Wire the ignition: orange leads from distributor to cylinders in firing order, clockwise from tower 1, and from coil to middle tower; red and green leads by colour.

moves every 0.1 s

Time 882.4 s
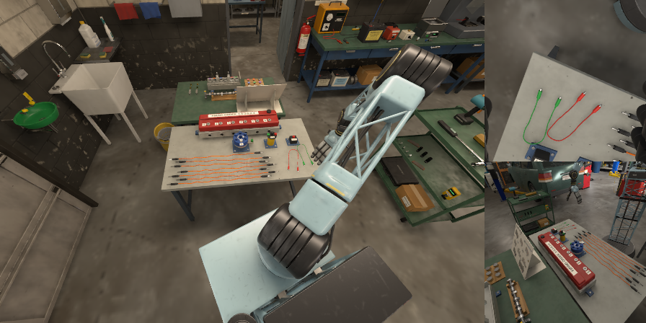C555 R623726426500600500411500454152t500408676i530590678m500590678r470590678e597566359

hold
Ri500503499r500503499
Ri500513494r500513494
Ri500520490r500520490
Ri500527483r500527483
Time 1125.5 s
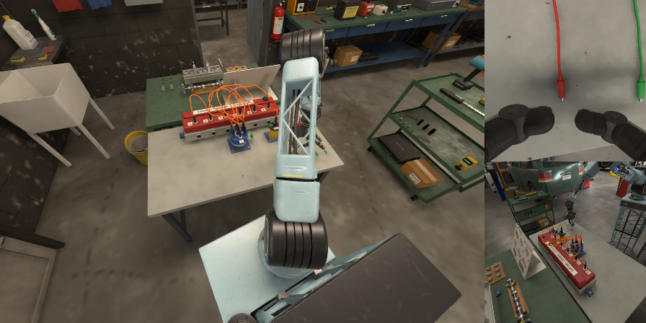C555 R584726437506600495600495505019t500477658i530624657m500520660r470624657e536565386

R499513498
hold
hold
hold
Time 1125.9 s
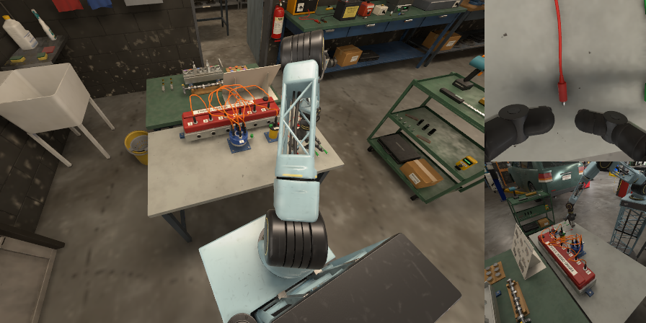C555 R583729437506600495600495505019t500477658i530624657m500520660r470624657e536567387

R500508502502501500500
R500516504503502500500
R500522504504502500500
R499521504505502500500
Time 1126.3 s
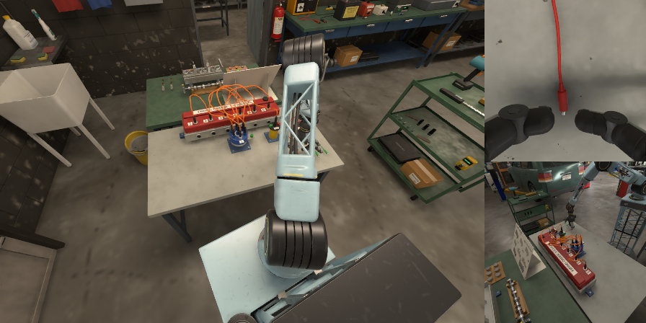C555 R583734438505600498600495503019t500477658i530624657m500520660r470624657e538570388

R499520502
R500519501
R500517501
R500514500
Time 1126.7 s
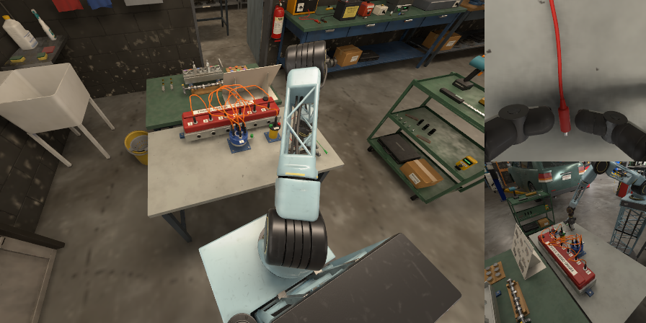C555 R583742439505600501600495501019t500477658i530624657m500520660r470624657e541575390

R500509499
R500506500
hold
hold
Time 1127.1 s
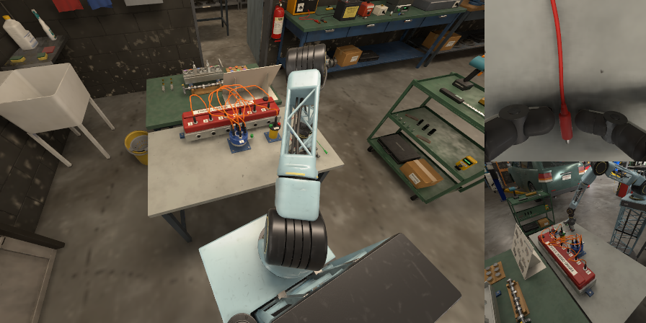C555 R583745439505600501600495501018t500478657i530624657m500520660r470624657e542577391

R501502500
hold
Rt500500502
Rt500503501m500497500
Rt500504501m500495500
Rt500504501
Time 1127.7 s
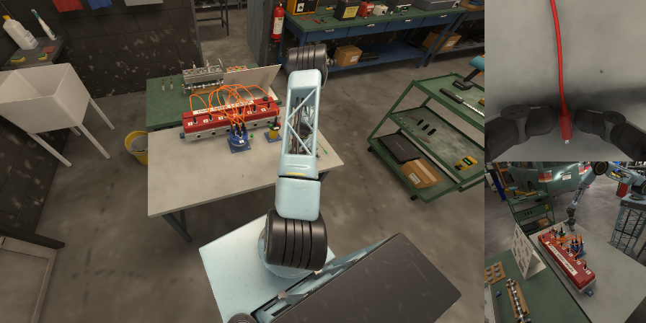C555 R583745439505600501600495501014t500480657i530624657m500517660r470624657e543576391

Rt500503501m500495500
Rt500503501m500495500
Rm500495500
Rt500501499i500499501m500495497
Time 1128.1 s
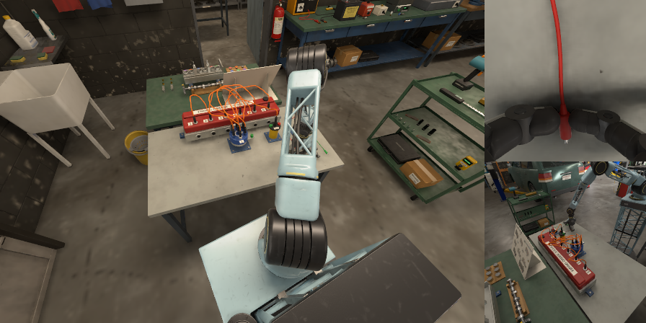C555 R583745439505600501600495501007t500483657i530624657m500513661r470624657e542576391

Rt500508495i500494505m500484489r500497503
Rt500513491i500493506m500477483r500493506
Rt500511494i500492506m500482488r500492506
R500494500t500510496i500492506m500484491r500493506
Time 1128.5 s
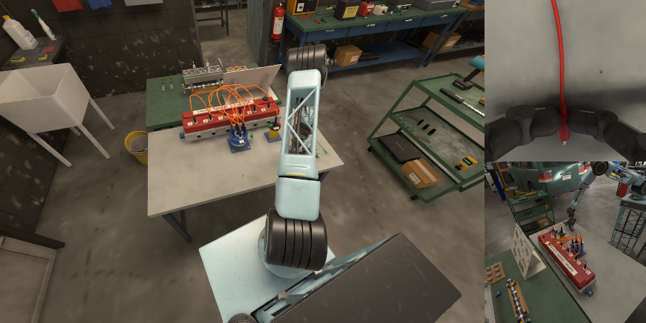C555 R583745439505600501600495501004t500484656i530618662m500511658r470618663e542577391

R500483501t500507498i500492506m500487494r500494505
R498467503500497500500t500505498i500493505m500490496r500495504
R495453506500490500500t500503499i500497502m500493497r500501499
R491445510502481501500t500502499i500502499m500496498r500505496
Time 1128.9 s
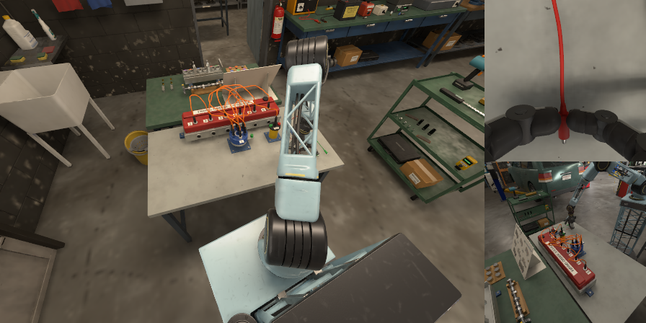C555 R582734440505600502600495507004t500484657i530610668m500511660r470613667e540568387

R488443516504474502500i500505497
R487447518508472503500
R486455519511474505500i500503497e530464468
R487461518514476508500i500503498r500501499e536471469
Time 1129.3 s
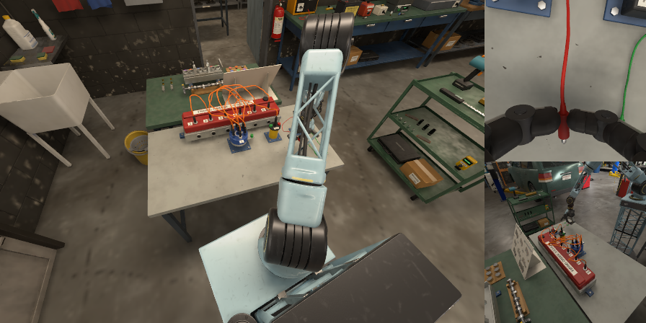C555 R577713447500599513591495541005t500483657i530615665m500511660r470618663e546552375

R487465518515478510500i500502498e541479471
R488468518515479512500e543485473
R488469519515480513500i500502498r500499500e544493477
R487469520515480515500e541500482
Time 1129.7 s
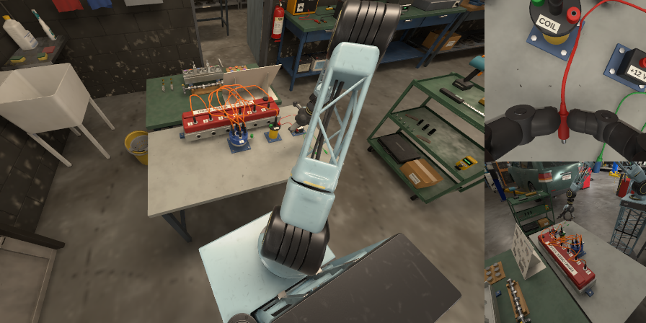C555 R571699455480593529575496566005t500483657i530613666m500511660r470618663e561545365

R486470522515480518500e541508487
R485470524515479521500e546518492
R486472526515479523500
R486474526514479525500
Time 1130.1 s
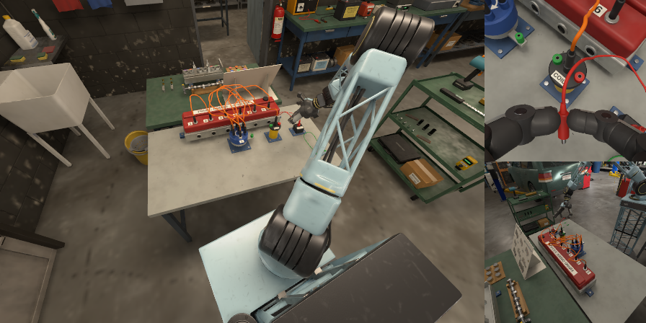C555 R565686464449578536554497584005t500483657i530616664m500511660r470617663e576550361

R485478525513480527500
R485483525511482528500e540559517
R487489524510485528500e525563526
R486497522509490529500e512565531
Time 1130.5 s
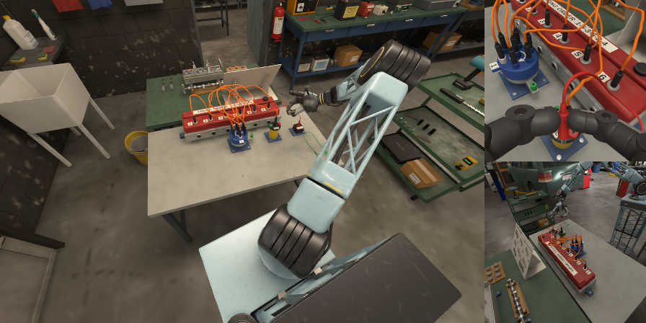C555 R558678473418550528532499595005t500483657i530616664m500511660r470617663e590570368

R485506521508494530500e505569532
R489519516507498527500e502569529
R492529512506500523500e502568524
R493536508504501520500e505569517
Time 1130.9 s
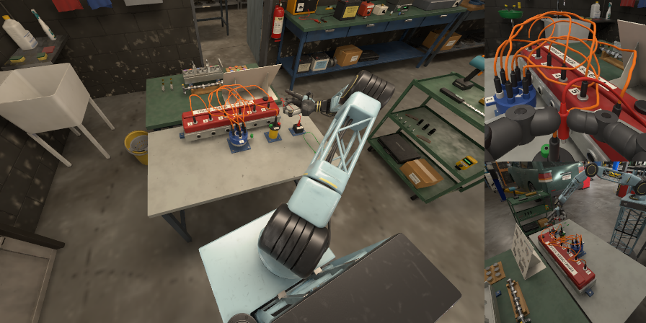C555 R554682480405516526526499596005t500483657i530616664m500511660r470617663e591595379

R494540506503500514500
R497544503
R498539501
R498532500500501501500
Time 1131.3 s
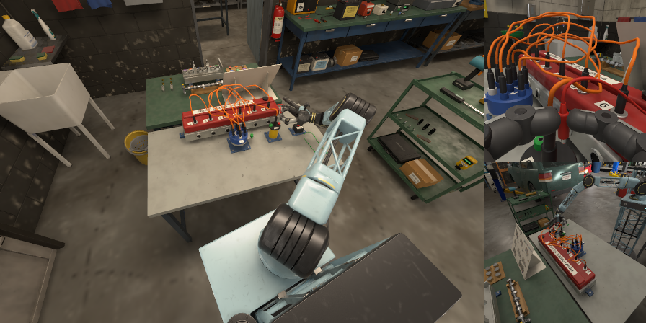C555 R552698481403504526526500597005t500483657i530616664m500511660r470617663e592616383

R500520500
hold
hold
hold
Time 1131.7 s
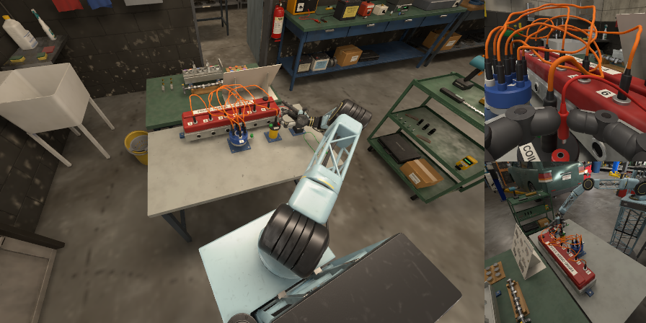C555 R552703481404503526526500596005t500483657i530616664m500511660r470617663e593621383

hold
R500501500499500500500
R501502499498500501500
R502504499497500502500
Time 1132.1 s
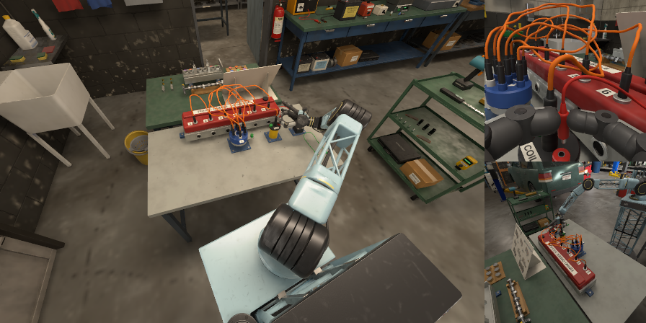C555 R553703481404503526526502596005t500483657i530616664m500511660r470617663e593621383

R503506499497500503500
R503506499497500503500
R501505499
R499505500
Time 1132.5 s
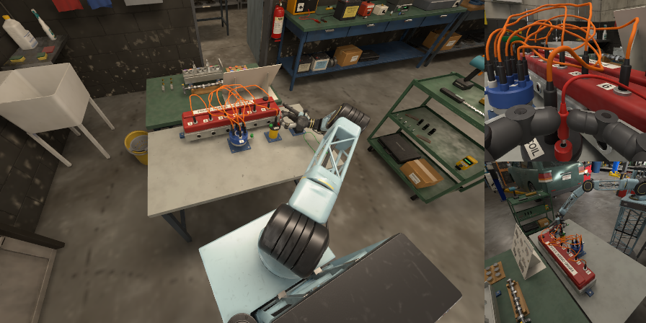C555 R553705481404501526526506596005t500483657i530616664m500511660r470617663e593625383

R497505500
R496506501
R497505501
R498505500
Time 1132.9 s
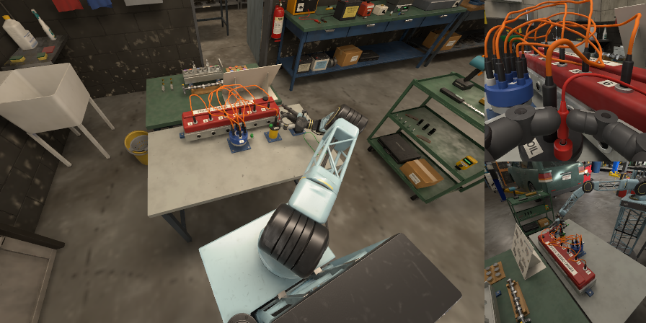C555 R552707481404501526526506596004t500483657i530616664m500511659r470617663e593627383

R499506500
R500507499
R501508499t500504498m500494497r500499501
R501507499
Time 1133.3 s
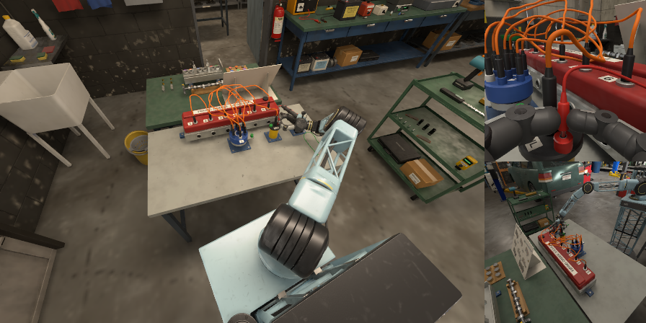C555 R552710481404501526526506596005t500483657i530616664m500511660r470617663e592629383

R501506499t500505498i500503498m500492496r500498502
R500504499
Ri500502498m500491495r500498502
Rt500506497m500490495r500498502
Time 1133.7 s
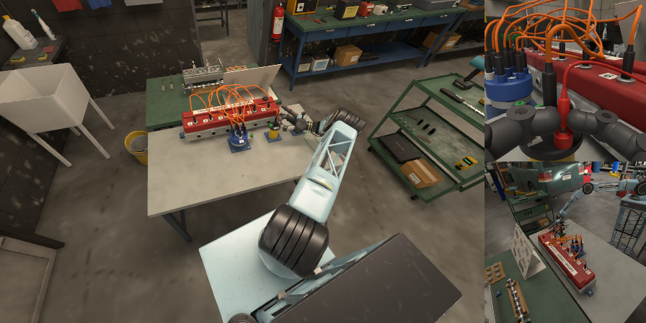C555 R552711481404501526526506596004t500484658i530618663m500511660r470615665e592631383

Ri500498501m500489494r500497502
Ri500496503r500498501
Rt500503498i500499501m500494497r500500499
R500501500t500499500i500502499m500499500r500502499
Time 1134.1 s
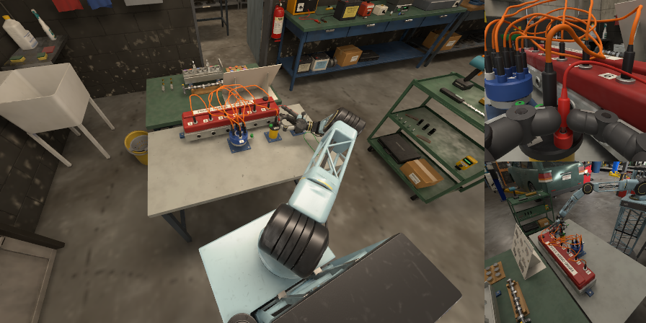C555 R552711481404501526526506596004t500484658i530616664m500511660r470613666e592631383

R500500500m500501500r500502499
Rt500499500
R499498500t500499500m500502500
R498495501t500497500i500502498m500505500r500503498
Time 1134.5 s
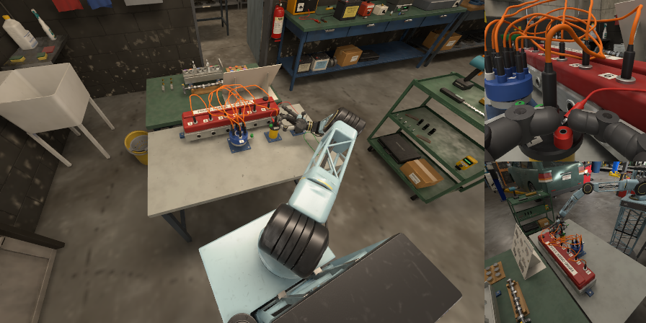C555 R552711481404501526526506596007t500483658i530619662m500513660r470615665e592631383

R497493501t500494500i500504497m500508500r500506495
R496493501t500495500i500505496r500507494
R497495501t500497500r500506495
Ri500503497
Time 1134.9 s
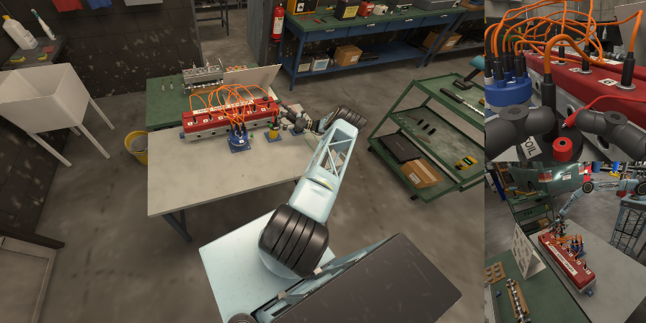C555 R551708482404501526526506596019t500478657i530622659m500520660r470623658e592628383

Ri500503497r500502498
hold
Ri500504496r500501499
Rr500504496
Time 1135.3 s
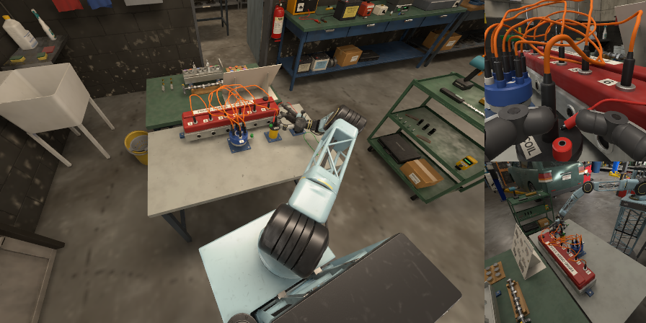C555 R551708482404501526526506596020t500477657i530622660m500520660r470622660e592628383

Rt500503500i500503497m500497500r500503497
Rt500505500m500495500r500503497
hold
Rt500504500m500495500
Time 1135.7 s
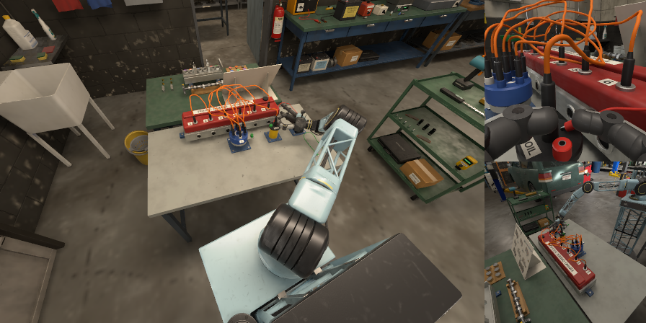C555 R551708482404501526526506596011t500481657i530621660m500516660r470621660e592628383

Rt500503500m500495500
Rt500503500m500495500
Rt500504500m500495500
Rt500504500m500495500
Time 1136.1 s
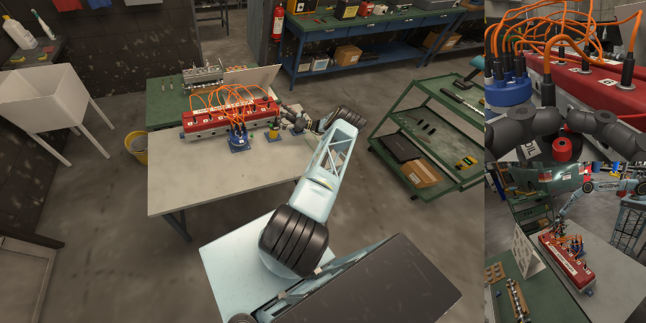C555 R551708482404501526526506596002t500485658i530621660m500510660r470621660e592628383

Rt500504500m500496500
Rt500504500
Rt500504500
Rt500501499i500503497m500497499r500503497
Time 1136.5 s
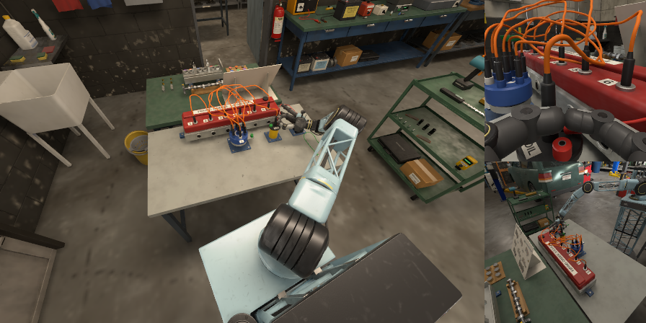C555 R551708482404501526526506596000t500488658i530621661m500508661r470621660e592628383

Rt500501499i500501499m500495498r500500499
Ri500499501r500498501
Ri500499501r500498501
Ri500499501r500499501
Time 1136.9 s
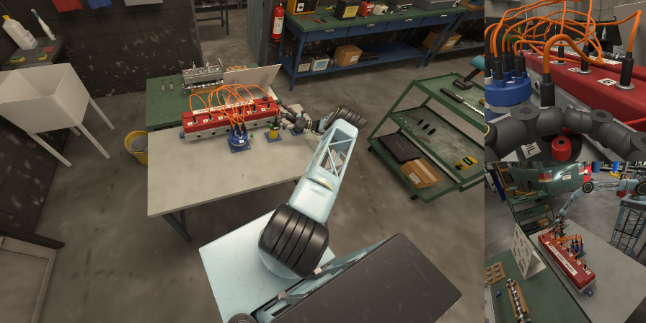C555 R551708482404501527527506596000t500487658i530619662m500507660r470617663e592628383

hold
R500500499i500499501m500497498r500497502
R505500498t500498499i500501499m500502499r500498501
R511499496t500493500i500505496m500509500r500499501
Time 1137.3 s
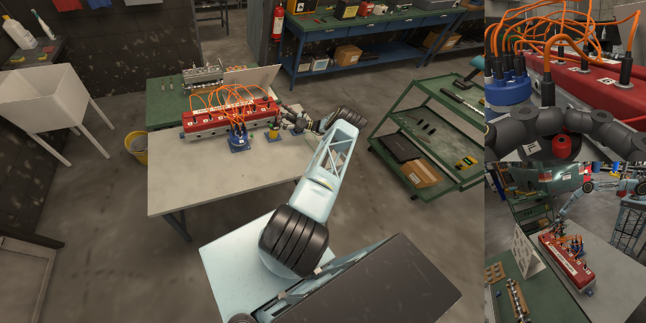C555 R553708481404501527527506596000t500486658i530618663m500508660r470613667e593628383

R515497495t500490500m500513500r500509492
R517494495r500512490
R515486496i500505496m500506500
R512477497t500498500i500504496r500508493
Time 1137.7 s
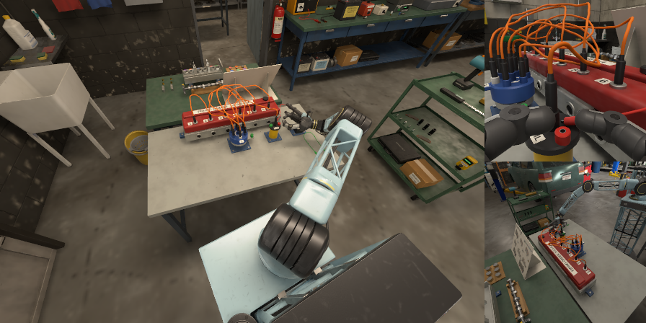C555 R559705480404501527527506596019t500478658i530623659m500520660r470621660e595627381

R508468498r500505496e503474498
R506467498e501471498
R502478499r500500499
hold
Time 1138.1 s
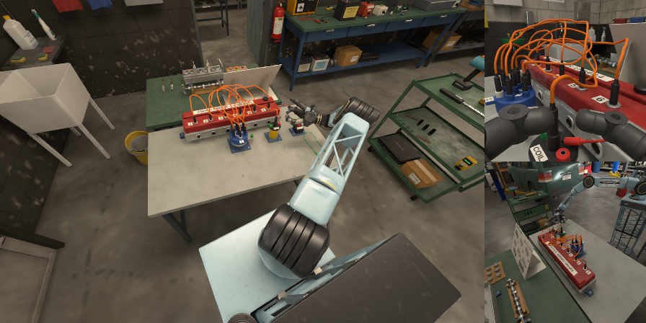C555 R561695479404501527527506596020t500477658i530625657m500520660r470624657e596617380

R499500500500500501500
hold
Rr500501500
R500500500r500500501
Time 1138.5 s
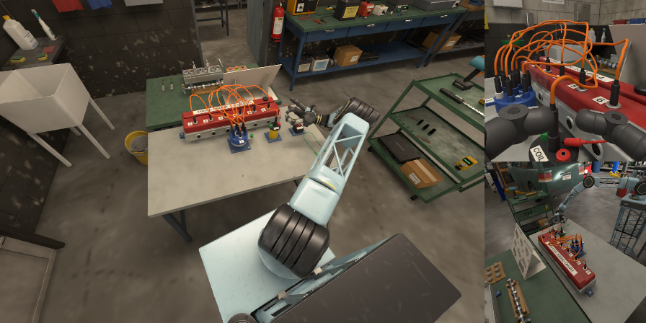C555 R561695479404500527527506596020t500477658i530625657m500520660r470626656e596617380

R502498500t500499500m500501500r500500501
R507490498
R513482497498502498500
R514481496494507495500r500501499e509459486
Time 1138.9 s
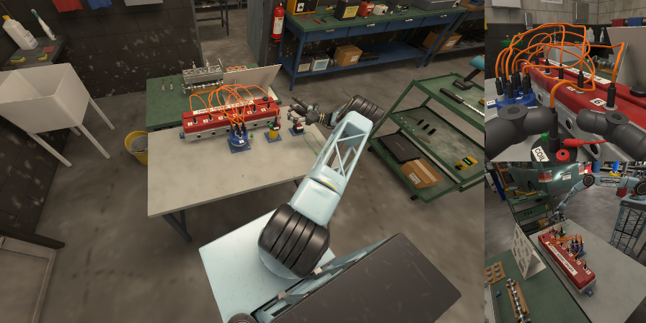C555 R564691479404502529529507596021t500477658i530625657m500521660r470623658e597614379

R512484495489513492500e508442482
R509487494484517491500
R508488495482518490500
R507491496481519490500
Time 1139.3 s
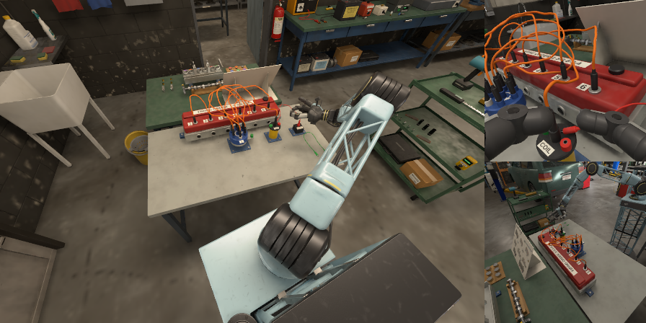C555 R568686477414521547551522583021t500477658i530625657m500521660r470623658e598590372

R507494497480519490500
R505495497480519490500
R504496498480518491500
R503498499481518491500
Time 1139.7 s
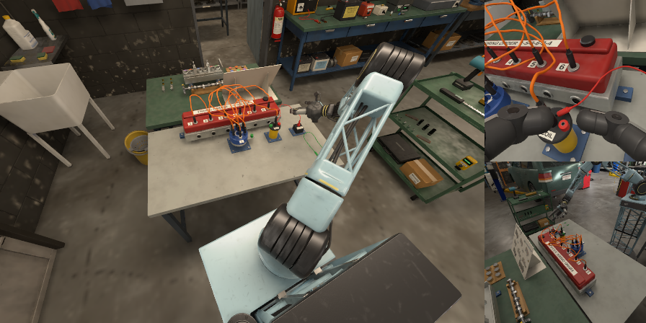C555 R571685477432545558573534559021t500476658i530625657m500521660r470623658e589568368

R503499499482518491500
R502500500483519490500
R500501500483519489500
R499502500483518488500
